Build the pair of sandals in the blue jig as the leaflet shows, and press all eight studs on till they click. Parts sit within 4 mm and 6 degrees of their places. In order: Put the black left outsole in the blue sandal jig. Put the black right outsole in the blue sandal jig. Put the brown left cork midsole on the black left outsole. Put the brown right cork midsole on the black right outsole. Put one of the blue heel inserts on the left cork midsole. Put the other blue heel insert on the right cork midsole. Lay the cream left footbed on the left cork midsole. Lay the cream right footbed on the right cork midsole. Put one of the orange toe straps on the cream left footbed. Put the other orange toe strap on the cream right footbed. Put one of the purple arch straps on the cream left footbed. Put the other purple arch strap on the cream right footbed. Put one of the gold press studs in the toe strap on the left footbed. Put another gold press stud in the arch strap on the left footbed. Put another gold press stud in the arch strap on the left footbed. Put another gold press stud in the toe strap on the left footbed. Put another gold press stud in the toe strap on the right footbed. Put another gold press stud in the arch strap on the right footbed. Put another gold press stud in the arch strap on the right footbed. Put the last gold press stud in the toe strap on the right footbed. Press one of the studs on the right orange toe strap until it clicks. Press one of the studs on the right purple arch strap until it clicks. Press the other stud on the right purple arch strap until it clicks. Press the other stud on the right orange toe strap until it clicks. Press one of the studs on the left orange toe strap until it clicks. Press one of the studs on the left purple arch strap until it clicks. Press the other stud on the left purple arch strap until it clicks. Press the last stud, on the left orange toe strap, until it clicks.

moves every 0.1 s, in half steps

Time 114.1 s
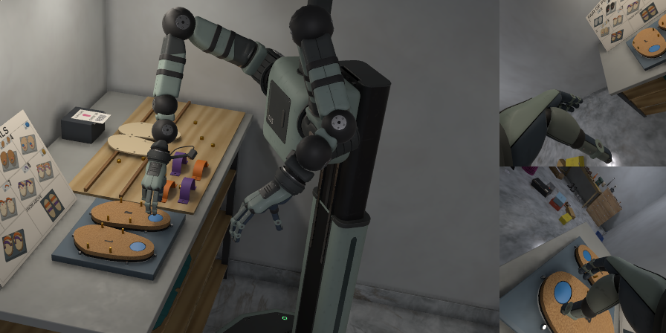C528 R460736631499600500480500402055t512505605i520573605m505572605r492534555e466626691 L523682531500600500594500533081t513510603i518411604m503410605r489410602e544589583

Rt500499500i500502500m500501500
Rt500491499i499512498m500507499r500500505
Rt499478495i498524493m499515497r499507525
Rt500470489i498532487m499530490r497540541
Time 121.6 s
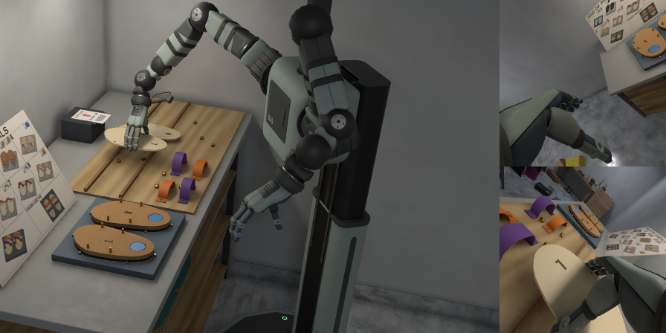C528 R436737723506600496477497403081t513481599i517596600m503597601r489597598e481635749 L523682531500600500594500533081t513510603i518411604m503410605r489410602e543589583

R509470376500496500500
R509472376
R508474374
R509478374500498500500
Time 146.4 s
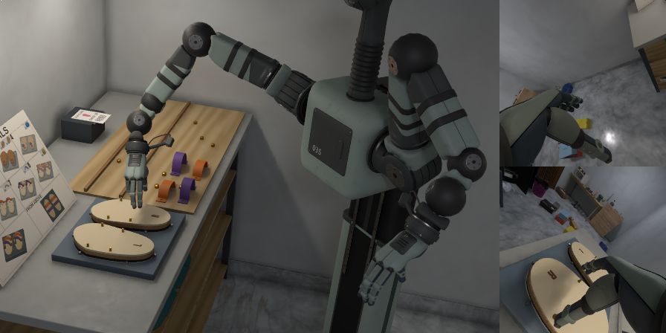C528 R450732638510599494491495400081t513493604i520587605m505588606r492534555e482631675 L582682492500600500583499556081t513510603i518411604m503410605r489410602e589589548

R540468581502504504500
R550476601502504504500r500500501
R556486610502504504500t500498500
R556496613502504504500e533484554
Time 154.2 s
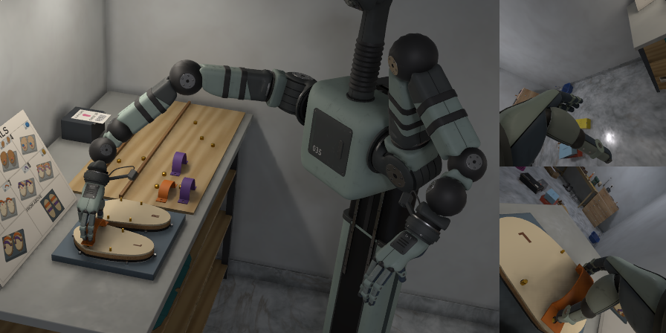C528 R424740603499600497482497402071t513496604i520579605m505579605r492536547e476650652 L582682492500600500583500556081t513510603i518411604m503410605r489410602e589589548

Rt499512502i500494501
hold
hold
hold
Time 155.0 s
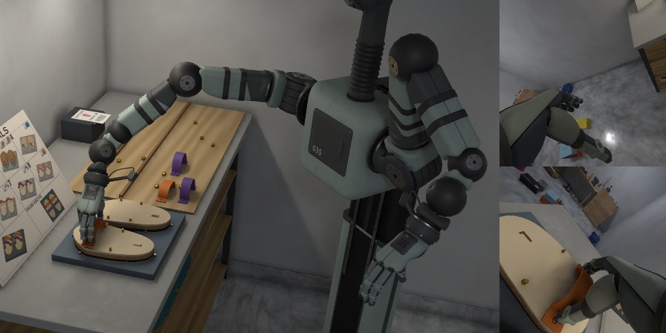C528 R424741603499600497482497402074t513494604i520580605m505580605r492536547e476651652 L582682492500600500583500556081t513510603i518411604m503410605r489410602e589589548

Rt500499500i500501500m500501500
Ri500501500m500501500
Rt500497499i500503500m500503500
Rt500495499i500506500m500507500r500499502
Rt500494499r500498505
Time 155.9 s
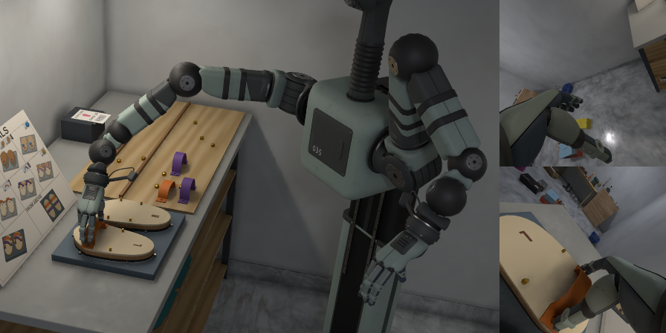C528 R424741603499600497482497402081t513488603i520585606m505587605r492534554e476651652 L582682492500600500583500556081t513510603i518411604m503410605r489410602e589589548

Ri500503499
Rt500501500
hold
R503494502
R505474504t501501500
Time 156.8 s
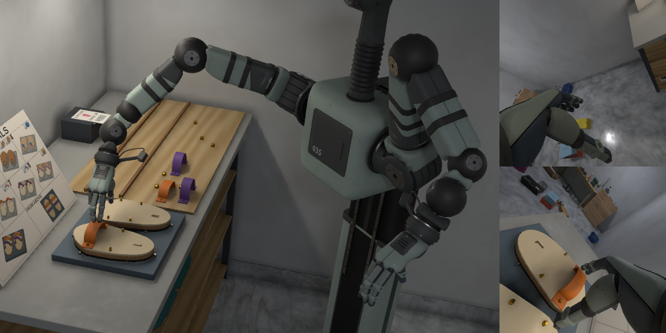C528 R430730615498600498481498402081t513490603i520586605m505588605r492534555e479636658 L582682492500600500583500556081t513510603i518411604m503410605r489410602e589589548

R560482611501502498500
R559492615501502498500e522460571
R559498613501502498500
R559506613501502498500
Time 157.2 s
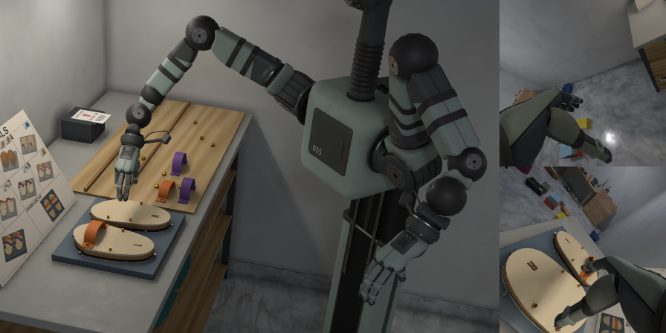C528 R443728639499600498480498402081t512491604i520586605m505588605r492534555e484625673 L582682492500600500583500556081t513510603i518411604m503410605r489410602e589589548

R559510613
R559514613501502498500
R560518611
R558528607501502498500
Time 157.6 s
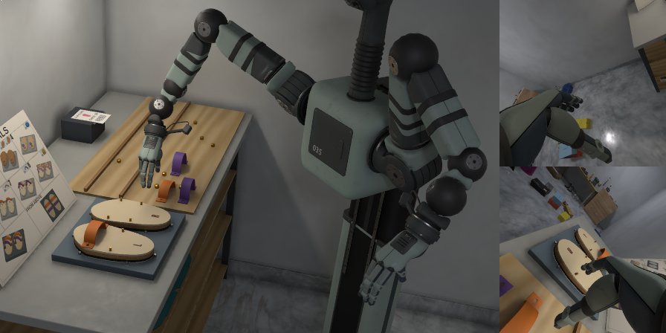C528 R455732664499600499478499402081t512491604i520586605m505588605r492534555e489624685 L582682492500600500583500556081t513510603i518411604m503410605r489410602e589589548

R553536601
R540542577503502500500
R528542550
R515528523
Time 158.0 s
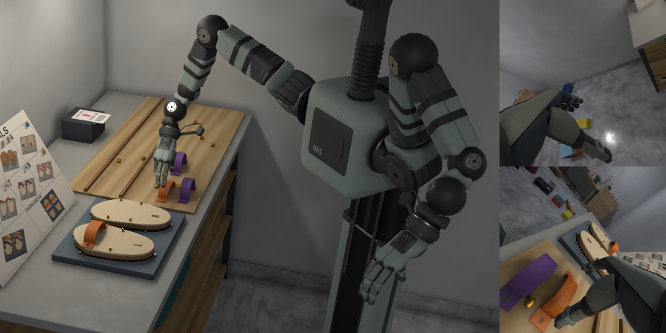C528 R463741679500600500477500403081t512491604i520586605m505588605r492534555e490630694 L582682492500600500583500556081t513510603i518411604m503410605r489410602e589589548

hold
hold
hold
hold
hold
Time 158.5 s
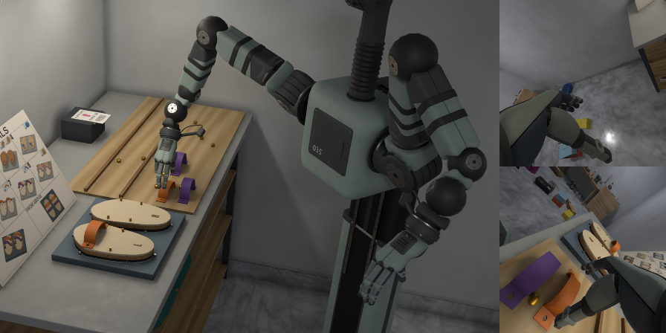C528 R463741679500600500477500403081t512491604i520586605m505588605r492534555e490631695 L582682492500600500583500556081t513510603i518411604m503410605r489410602e589589548

R500502500500498500500
R500508497499496502500
R500516497
R501522498
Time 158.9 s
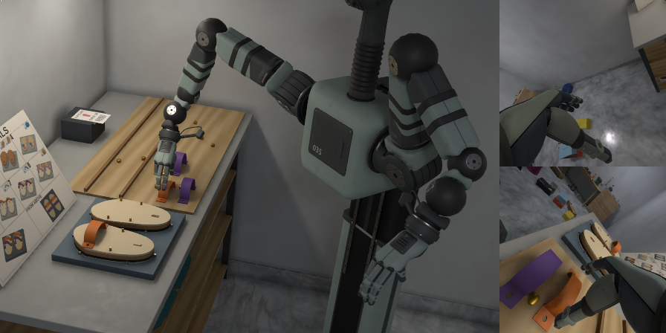C528 R462743678499600500479499402081t512491604i520586605m505588605r492534555e489634695 L582682492500600500583500556081t513510603i518411604m503410605r489410602e589589548

R503528500
R502528501500500500500
R502522501
R503518500
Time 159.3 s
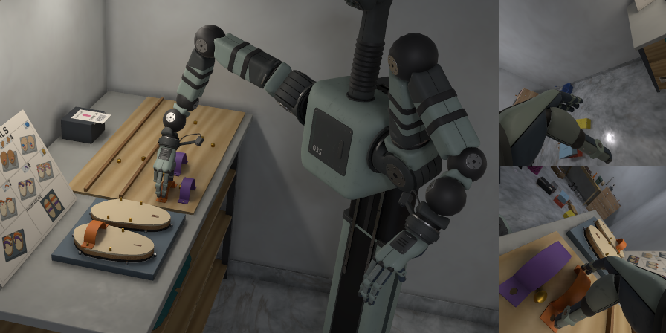C528 R462749678500600500479499402081t512491604i520586605m505588605r492534555e488639697 L582682492500600500583500556081t513510603i518411604m503410605r489410602e589589548

R501510498500500500500
hold
hold
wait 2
Rt500505501i500499500m500498500
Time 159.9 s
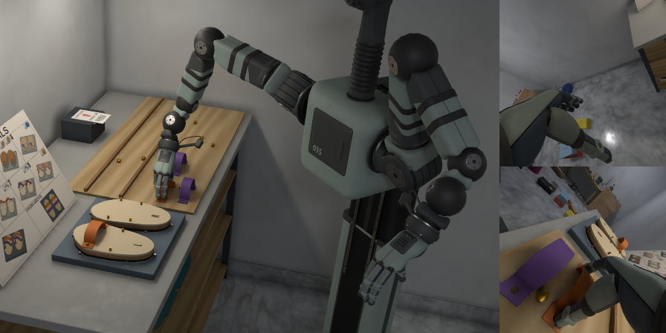C528 R462751678500600500479499402081t512491604i520586605m505588605r492534555e488640697 L582682492500600500583500556081t513510603i518411604m503410605r489410602e589589548

Rt500508501i500497500m500495500
Ri500497500m500495500
Rt500502500i500503499m500495500
Rt500500501i500505498m500495500
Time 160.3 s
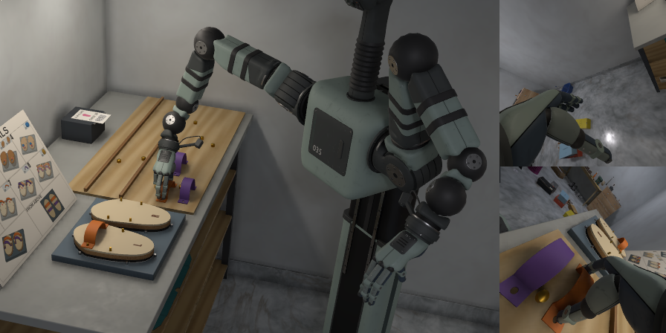C528 R462751678500600499479499402075t512495604i520582606m505583605r492534555e488640697 L582682492500600500583500556081t513510603i518411604m503410605r489410602e589589548

Rm500495500
Rm500495500
Rt500505501i500502499m500499500
Rt500510501i501500500m500498500r500500499
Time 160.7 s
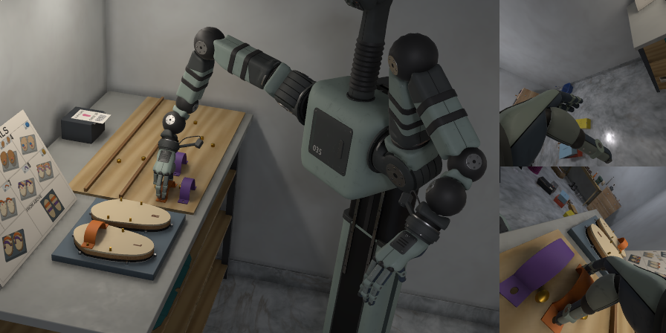C528 R462751678500600500479499402075t512494605i520583606m505580605r492534555e488640697 L582682492500600500583500556081t513510603i518411604m503410605r489410602e589589548

Rt500513501i500499500m500496500r500500497
R503498500t500511501i500499500m500495500
Ri500498500m500493500
Rr500500498
R503496500m500494500r500500498
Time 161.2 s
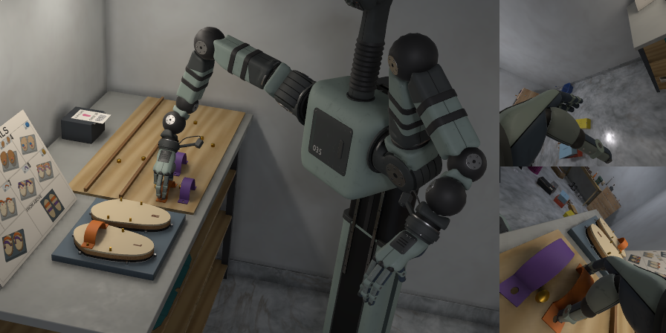C528 R462751678500600499479499402072t512496604i520582606m505580605r492534552e488640697 L582682492500600500583500556081t513510603i518411604m503410605r489410602e589589548

R503494500r500500498
R503488500
R501482498r500500498
R498466496
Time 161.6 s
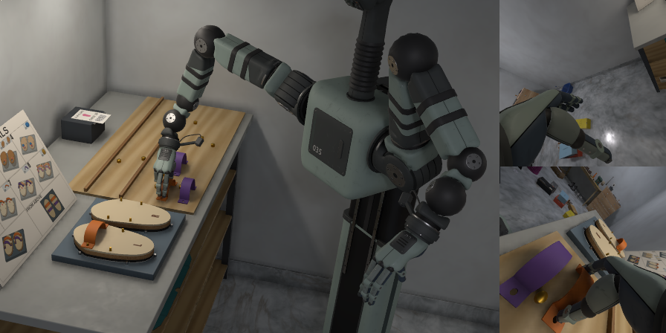C528 R462749678500600499479499402072t512496604i520582607m505580605r492534550e488638697 L582682492500600500583500556081t513510603i518411604m503410605r489410602e589589548

R494450491
R476440465t501511502r500501498
R456438438e500456466
R443448419500498500500e496468462
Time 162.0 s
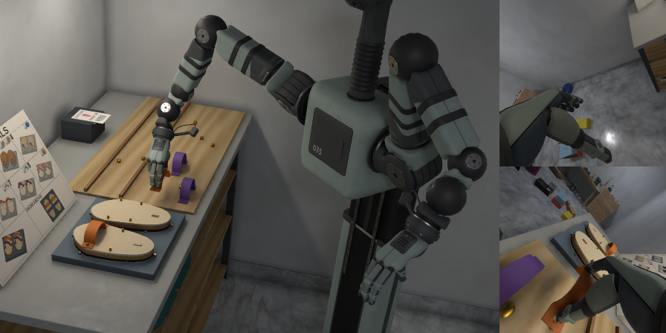C528 R458739673500600499479499402072t512496605i520582607m505580605r492535548e489629691 L582682492500600500583500556081t513510603i518411604m503410605r489410602e589589548

R436460411
R433472409i499500500r500501499
R431482407500498500500
R431496408
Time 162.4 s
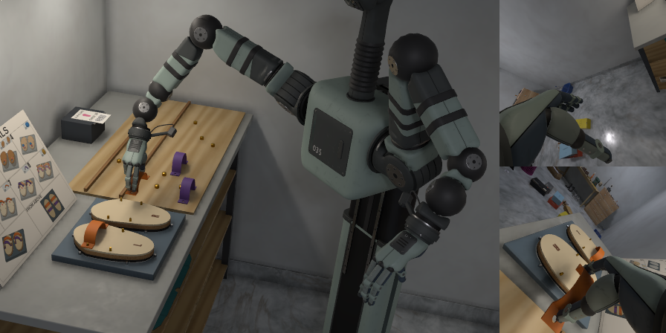C528 R442731651500600500481500402072t513496605i519582606m505580605r492536547e485628681 L582682492500600500583500556081t513510603i518411604m503410605r489410602e589589548

R437508414
R454526434500500500500
R472534460t499510501i501499500
R487524483
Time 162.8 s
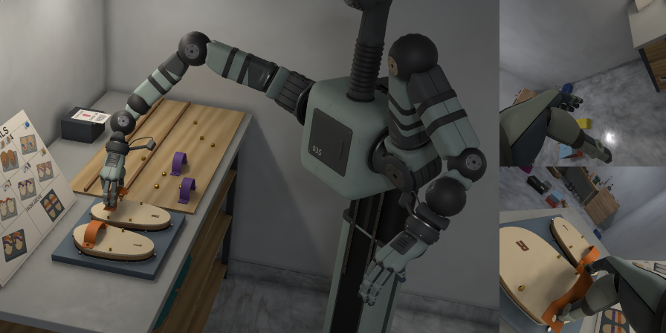C528 R431736637501600500481500402072t513496605i519582606m505580605r492536546e479638673 L582682492500600500583499556081t513510603i518411604m503410605r489410602e589589548

R498508496
hold
hold
hold
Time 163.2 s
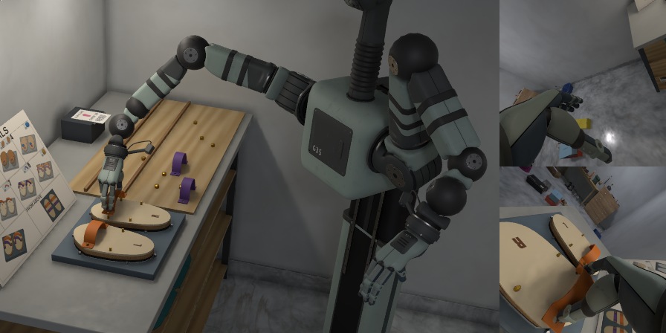C528 R431737636500600499481500402072t512496605i520582607m505580605r492536546e479639672 L582682492500600500583500556081t513510603i518411604m503410605r489410602e589589548

hold
R503502500497500500500
R503504500496500499500
R502506501
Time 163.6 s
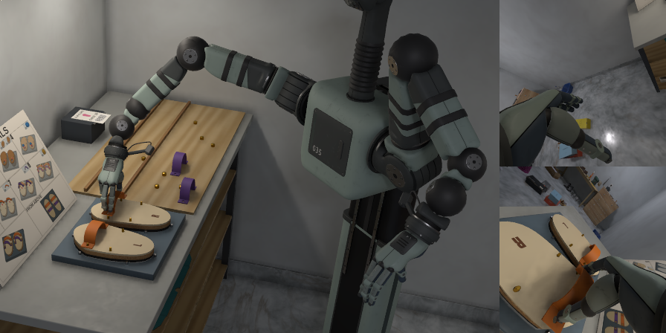C528 R431738636500600498481498402072t512496605i520582607m505580605r492536546e479640673 L582682492500600500583500556081t513510603i518411604m503410605r489410602e589589548

R503508500
R504510501
R503510500
R502506501
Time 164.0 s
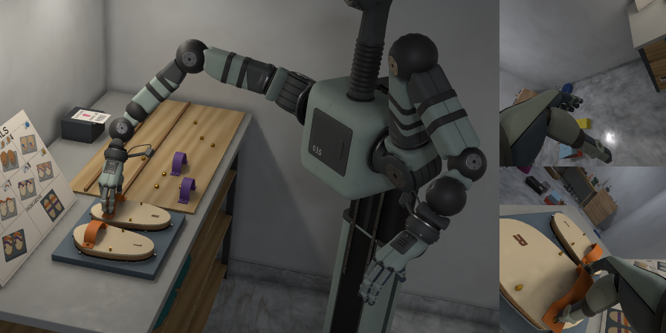C528 R431740636501600498481498402072t512496605i520582607m505580605r492536546e478642673 L582682492500600500583500556081t513510603i518411604m503410605r489410602e589589548

R502502501
hold
hold
Rt501508501i499500500m500496500
Rt500503501i500501500m500499500
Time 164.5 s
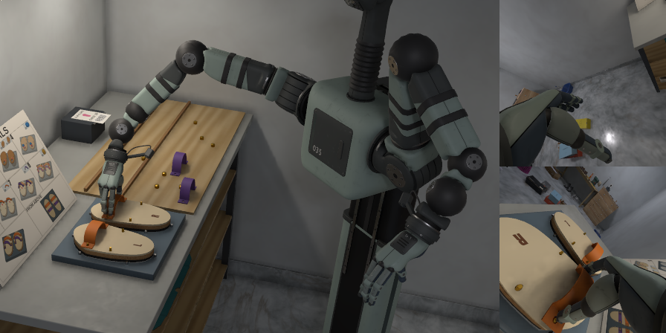C528 R430741636501600498481498402072t512496605i520582607m505580605r492536546e478643673 L582682492500600500583500556081t513510603i518411604m503410605r489410602e589589548

Rt500499500m500501500
hold
Rt500499500i500501500m500501500
Rt500499500m500501500
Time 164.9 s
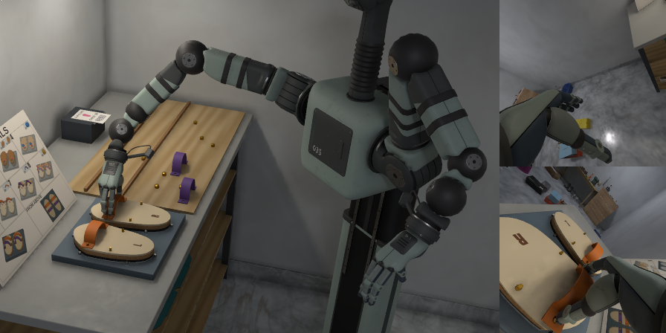C528 R430741636501600498481498402075t512494604i520583606m505581605r492536546e478643673 L582682492500600500583500556081t513510603i518411604m503410605r489410602e589589548

Rt500497499m500503500
Rt500497499
Rt500496499
hold
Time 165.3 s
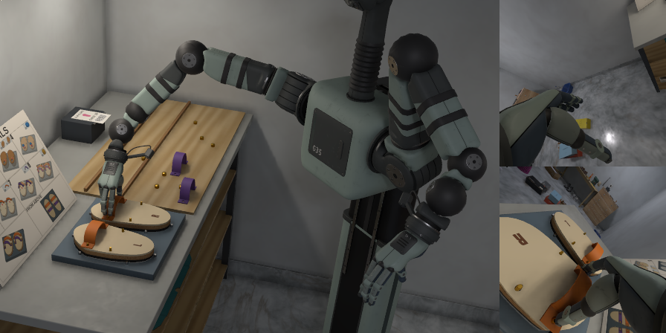C528 R430741636501600498481498402079t512492604i520583606m505584605r492536546e478643673 L582682492500600500583500556081t513510603i518411604m503410605r489410602e589589548

hold
Ri500499500
hold
hold
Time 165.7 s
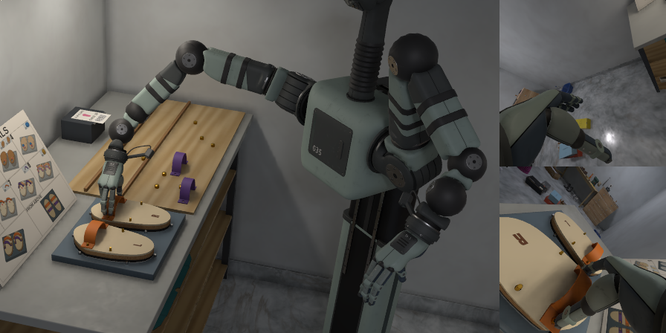C528 R430741636501600498481498402078t512491604i519579607m505584605r492536546e478643673 L582682492500600500583500556081t513510603i518411604m503410605r489410602e589589548

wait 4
Rt501500500
hold
hold
hold
Ri501504499
hold
hold
Rt501501499
Rt501501500i500502500
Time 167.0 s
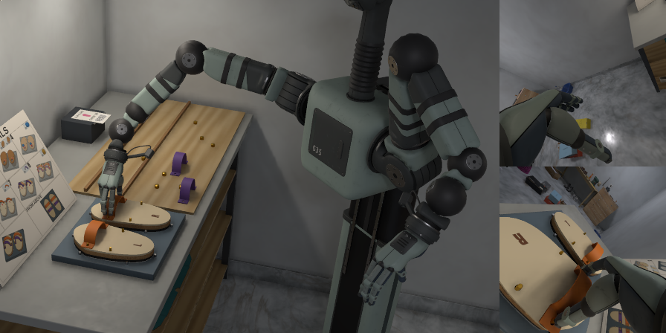C528 R430741636501600498481498402078t512491604i520580607m505584605r492536546e478643673 L582682492500600500583500556081t513510603i518411604m503410605r489410602e589589548

hold
Rt501501500
Rt501503501
hold
Rt501503501
Rt501504500
Rt501503500
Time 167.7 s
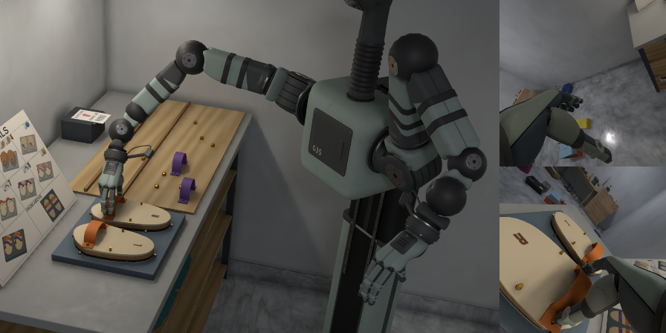C528 R430741636501600498481498402077t512493604i520582607m505584605r492536546e478643673 L582682492500600500583500556081t513510603i518411604m503410605r489410602e589589548

hold
hold
hold
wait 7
Rt500501500
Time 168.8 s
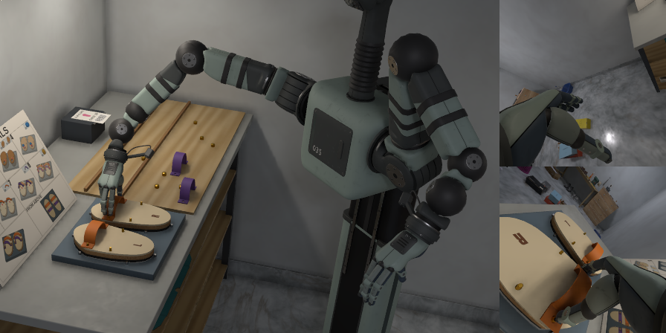C528 R430741636501600498481498402076t513495604i520582607m505584605r492536546e478643673 L582682492500600500583500556081t513510603i518411604m503410605r489410602e589589548

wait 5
R503494500
R506470502
R515444511t499498501i500501500m500502500r500499502
R546436539t500496500i500503499m500504500r500499504
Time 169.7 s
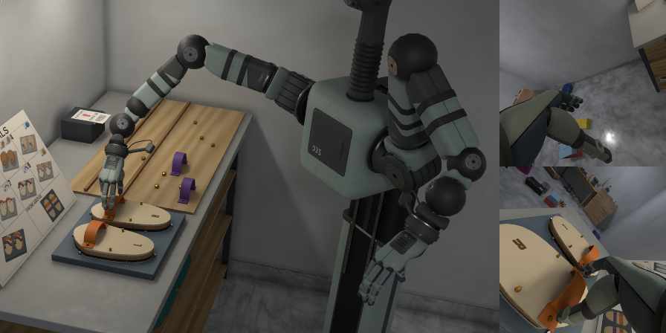C528 R431735637501600498481498402076t513495604i520582606m505584605r492536547e480637674 L582682492500600500583499556081t513510603i518411604m503410605r489410602e589589548

R577444567i500504499r500500505
R597462584502500501500i500504499r500499505
R605480590t500499500r500499504
R607494591r500499504
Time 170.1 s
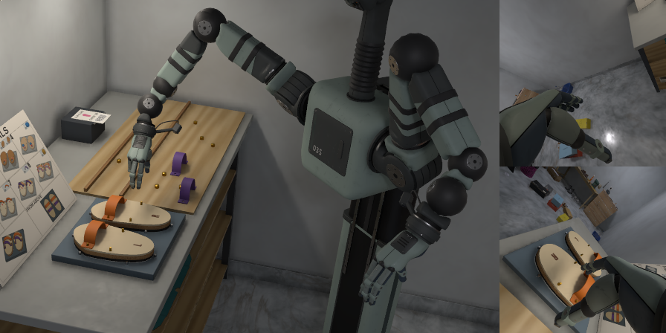C528 R450726653499600498481498402081t513491604i520586605m505588605r492534553e489621683 L583682492500600500583500556081t513510603i518411604m503410605r489410602e589589548

R604506591
R603518590
R599530585503500500500
R577542564e504524538
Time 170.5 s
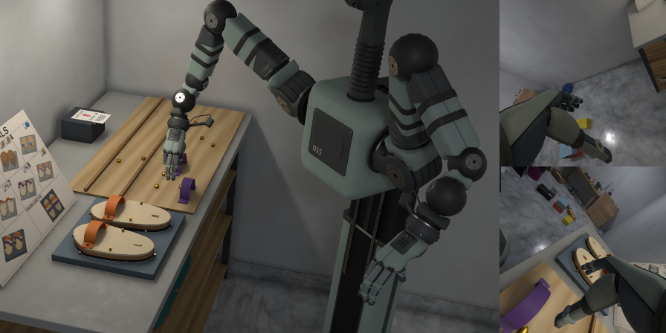C528 R469729670500600499481499402081t513491604i520587605m505588605r492534555e494619691 L582682492500600500583500556081t513510603i518411604m503410605r489410602e589589548

R549546541
R525532521
hold
hold
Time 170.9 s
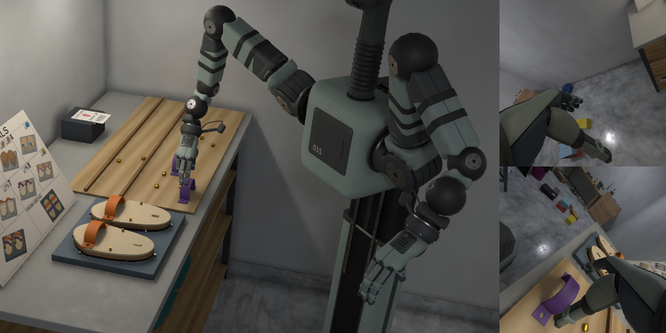C528 R478737678500600499481499402081t513491604i520587605m505588605r492534555e494624696 L582682492500600500583500556081t513510603i518411604m503410605r489410602e589589547

hold
R503498500
hold
R502512501t500503501i500497500m500497500
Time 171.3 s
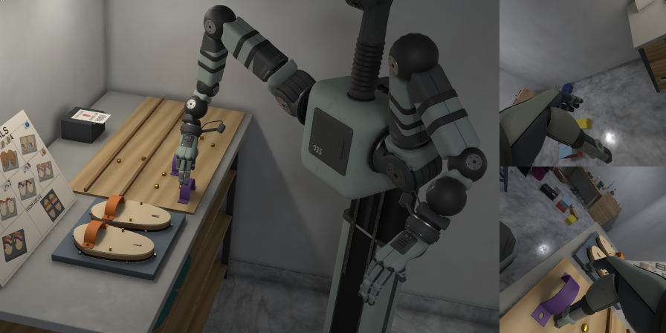C528 R478736678500600500481500402081t513491604i520587605m505588605r492534555e494624696 L582682492500600500583500556081t513510603i518411604m503410605r489410602e589589547

R503532500t500507502i500498501
R503546500t500503501i500499500m500499500
R502546501t500502500i500499500m500499500
R502538501t500505501i500496501m500496501r500500499
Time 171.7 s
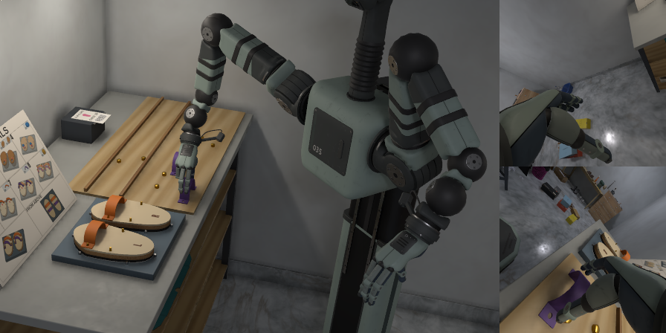C528 R479745678500600500481500402077t513496605i520585605m505585605r492534555e492631699 L582682492500600500583500556081t513510603i518411604m503410605r489410602e589589547

R501526498t500499500i499500500m500499500r500499500
R501514498i500501500
Rr500500501
hold
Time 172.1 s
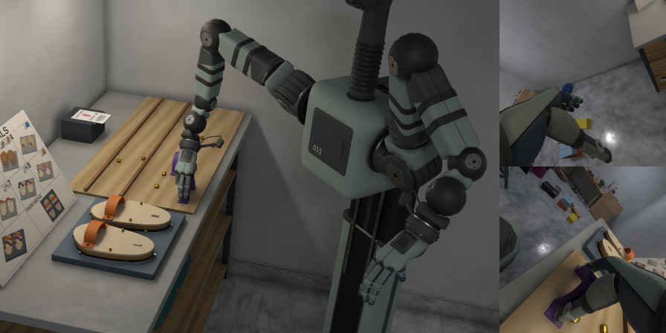C528 R478749678500600500481500402077t513495605i520585606m505584605r492534556e492635701 L582682492500600500583500556081t513510603i518411604m503410605r489410602e589589547

hold
Rt500502500i500498500m500496500
Rt500503500i500496500m500495500
Rm500495500
Rt500503499i500497499m500495500
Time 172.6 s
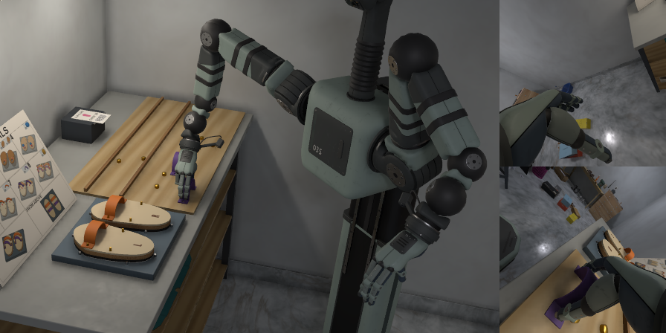C528 R478749678500600500481500402070t513498605i520581606m505580605r492534556e492635701 L582682492500600500583500556081t513510603i518411604m503410605r489410602e589589547

Rt500503499i500497499m500495500
Rt500503500i500496500m500495500
Rt500499500i500494500m501500500
Ri500494500m500501500
